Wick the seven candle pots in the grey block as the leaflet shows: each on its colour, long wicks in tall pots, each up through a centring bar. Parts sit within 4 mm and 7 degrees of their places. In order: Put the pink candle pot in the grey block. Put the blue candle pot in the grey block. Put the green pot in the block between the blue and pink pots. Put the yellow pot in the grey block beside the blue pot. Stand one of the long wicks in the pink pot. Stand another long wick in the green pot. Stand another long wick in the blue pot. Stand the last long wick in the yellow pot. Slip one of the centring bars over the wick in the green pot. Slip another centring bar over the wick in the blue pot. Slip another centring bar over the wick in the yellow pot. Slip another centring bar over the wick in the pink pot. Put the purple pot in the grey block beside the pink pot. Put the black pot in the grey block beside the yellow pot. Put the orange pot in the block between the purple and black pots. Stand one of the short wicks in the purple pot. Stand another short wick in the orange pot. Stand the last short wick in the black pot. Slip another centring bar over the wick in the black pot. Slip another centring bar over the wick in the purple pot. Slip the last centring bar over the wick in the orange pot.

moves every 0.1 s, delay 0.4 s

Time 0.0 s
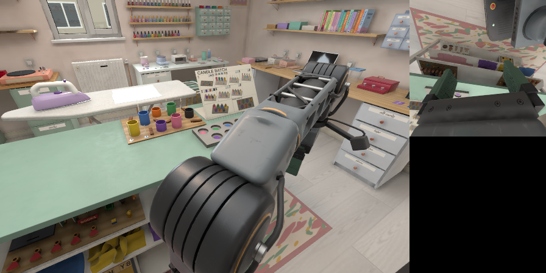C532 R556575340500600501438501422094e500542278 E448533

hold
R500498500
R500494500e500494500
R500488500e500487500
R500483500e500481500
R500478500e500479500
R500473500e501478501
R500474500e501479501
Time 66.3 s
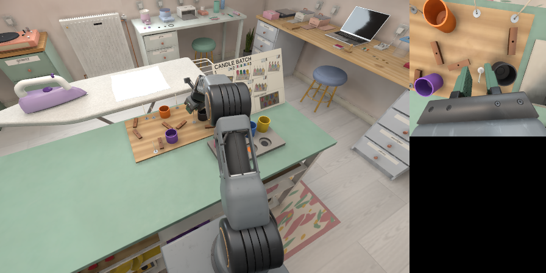C548 R482648430467588534571500570028e512569338 E474548

hold
hold
R500500500500500500472
hold
hold
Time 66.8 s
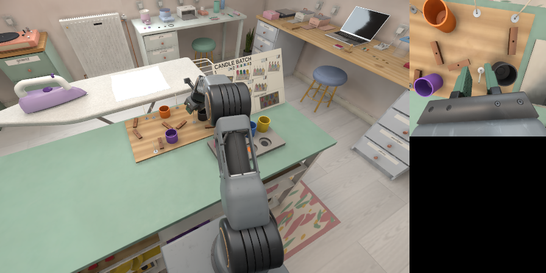C548 R482648430467588534571500570028e512569338 E474548

hold
hold
hold
hold
hold
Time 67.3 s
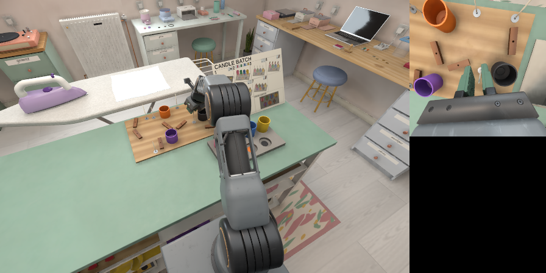C548 R482648430467588534571500570008e512569338 E474548

R501489500
R503478498
R513470492
R525471484
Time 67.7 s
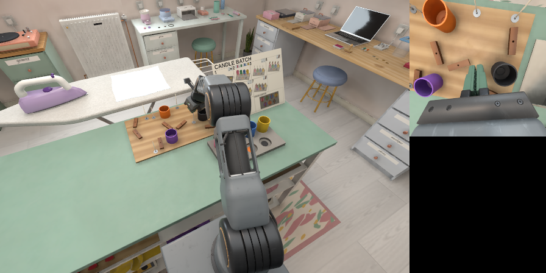C548 R482648430467588534571500570002e512569338 E474548

R534476479
R538482475
R540485474499500500500
R541485473
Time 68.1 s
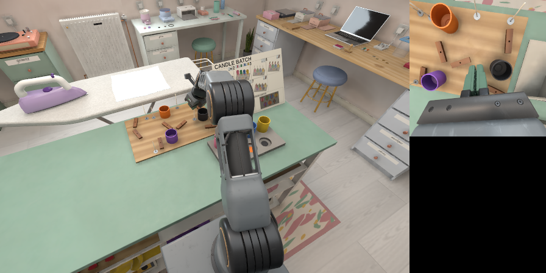C548 R486639428467588534571500570002e515562332 E474548

R541486473
R540486474
R541486474
R541487474
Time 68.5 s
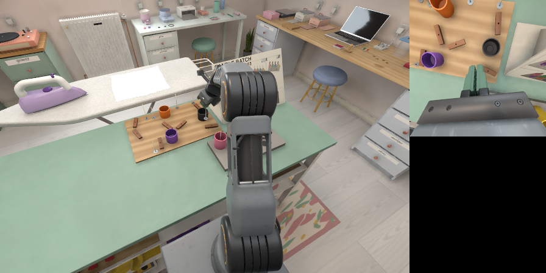C548 R502631417467588534571500570002e522552322 E474548

R540492475
R536499477
R523510485
R509516494
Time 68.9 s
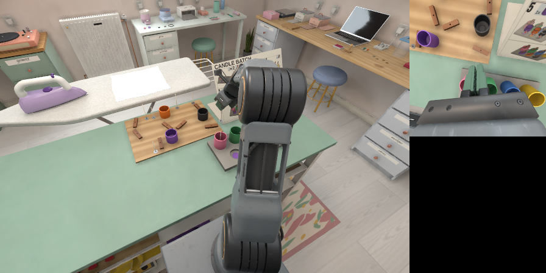C548 R520625406467588534571500570002e528545311 E474548

R501513499
hold
R500500500
hold
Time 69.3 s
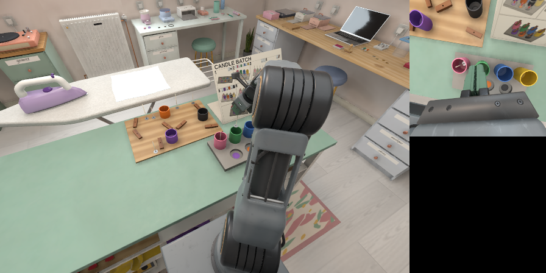C548 R532626398467588534571500570002e531544308 E474548

hold
hold
hold
R501506500
R501511500
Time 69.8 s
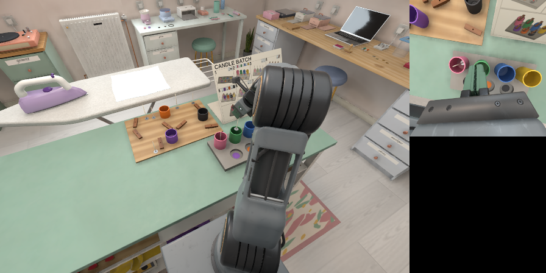C548 R532628398467588534571500570002e531544309 E474548

R501515500
R500517500
R500524500
R500529500
R500528499
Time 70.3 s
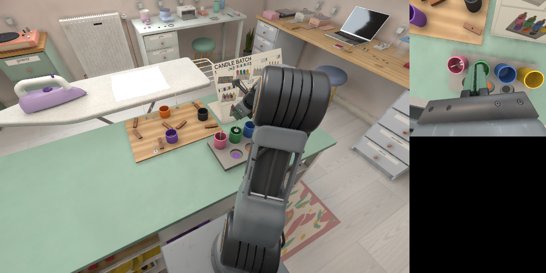C548 R532632398467588534571500570002e532545310 E474548

R500521499
R500513500
R500507500
R500503500
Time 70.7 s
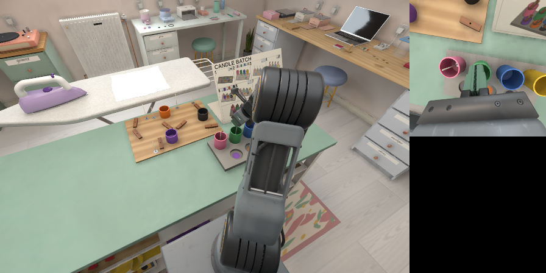C548 R532645398467588534571500570002e533549316 E474548

R500502500
R500502500
hold
hold
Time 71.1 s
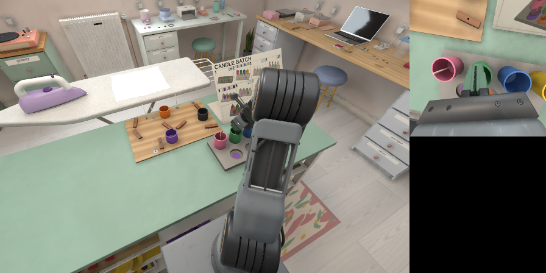C548 R532647398467588534571500570002e533550318 E474548

R500501500500500500520
hold
hold
hold
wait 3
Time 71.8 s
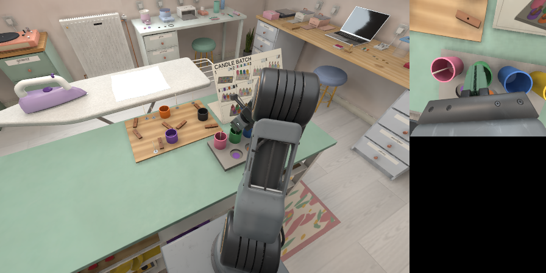C548 R532648398467588534571500570002e534550318 E474548

hold
hold
hold
R500488500
